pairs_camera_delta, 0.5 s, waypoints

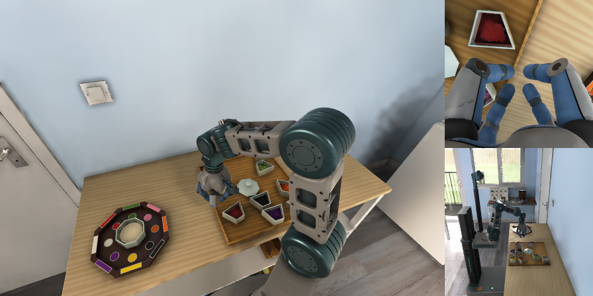R -27 181 733, 0 76 65, -100 -5 5, 25, tips 0 -22 157, 22 0 158, 0 22 158, -22 0 158. Base. Camera 723, 0 -76 -65

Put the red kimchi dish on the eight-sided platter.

position x=+61 y=+8 z=+14 rotation rx=-0.1 ry=+2.8 rz=+2.3 grip=-1 thumb thumb_x=+0 thumb_y=+1 thumb_z=+0 middle middle_x=+0 middle_y=-1 middle_z=-1 ring ring_x=+0 ring_y=+0 ring_z=+0 | base forward=+0 left=+0 turn_left=+0.0
